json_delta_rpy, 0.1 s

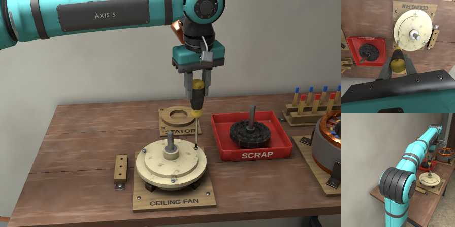R 672 330 230, -4 6 -100, -80 -61 -1, 31. Camera 841 -394 639, -26 80 -53, 95 30 -3

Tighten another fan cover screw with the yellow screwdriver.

{"arm": {"position": {"x": -0.5, "y": -0.4, "z": -1.9}, "rotation": {"roll": 0.1, "pitch": 0.0, "yaw": 11.2}, "grip": 0.20}}
